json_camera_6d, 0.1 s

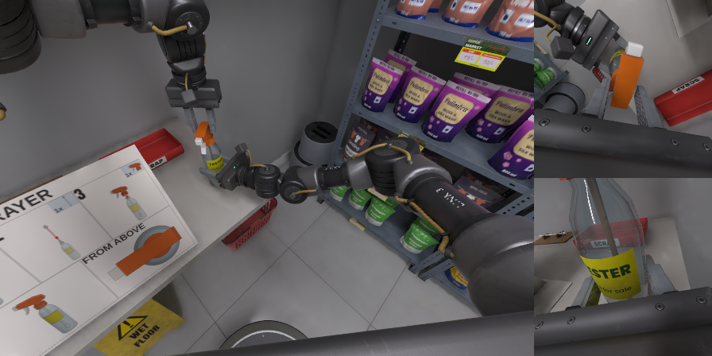R -179 -44 705, -87 -25 43, 47 -68 56, 57. L -165 -132 584, 0 64 77, -100 -4 3, 36. Base. Camera 592, 0 -64 -77
{"right": {"position": [-0.179, -0.044, 0.705], "rotation": [-0.151, -0.688, -0.710, 0.475, -0.680, 0.558], "gripper": 0.057}, "left": {"position": [-0.165, -0.132, 0.584], "rotation": [-0.044, 0.767, -0.640, -0.999, -0.035, 0.027], "gripper": 0.036}, "base": [0.000, 0.000, 0.000]}

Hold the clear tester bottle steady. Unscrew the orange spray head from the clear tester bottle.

{"right": {"position": [-0.179, -0.043, 0.706], "rotation": [-0.152, -0.688, -0.710, 0.475, -0.680, 0.558], "gripper": 0.046}, "left": {"position": [-0.173, -0.147, 0.569], "rotation": [-0.045, 0.767, -0.640, -0.999, -0.036, 0.028], "gripper": 0.036}, "base": [0.000, 0.000, -0.001]}
